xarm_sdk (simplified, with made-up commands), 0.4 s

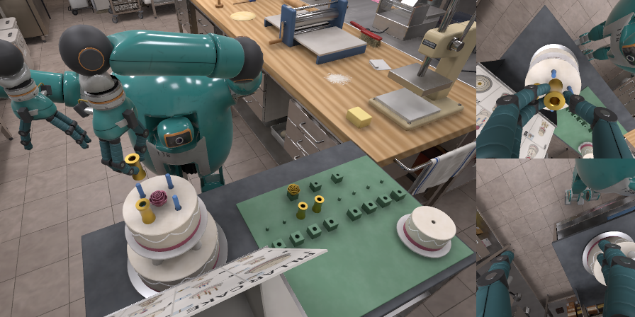R 261 -278 297, 0 0 -100, 0 100 0, 126, tips 0 -75 146, 12 74 147, -12 74 147. L 427 -25 371, 0 1 -100, -90 44 0, 17, tips 0 18 145, 12 -16 146, -12 -15 147. Base. Camera 854 168 786, -71 4 -71, 8 100 -2
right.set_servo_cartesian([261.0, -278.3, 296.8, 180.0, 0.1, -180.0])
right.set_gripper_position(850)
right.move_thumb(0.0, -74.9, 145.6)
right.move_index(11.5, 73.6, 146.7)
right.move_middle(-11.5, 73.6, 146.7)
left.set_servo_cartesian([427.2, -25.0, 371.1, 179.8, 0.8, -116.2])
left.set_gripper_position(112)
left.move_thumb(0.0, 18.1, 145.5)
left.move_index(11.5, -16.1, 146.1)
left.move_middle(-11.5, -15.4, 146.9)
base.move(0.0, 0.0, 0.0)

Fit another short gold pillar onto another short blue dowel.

right.set_servo_cartesian([260.9, -277.8, 296.9, 180.0, 0.1, -180.0])
left.set_servo_cartesian([428.9, -38.1, 360.7, 180.1, 0.5, -117.3])
left.set_gripper_position(13)
left.move_thumb(0.0, 7.8, 141.6)
left.move_index(11.5, -8.6, 143.6)
left.move_middle(-11.5, -6.5, 143.9)
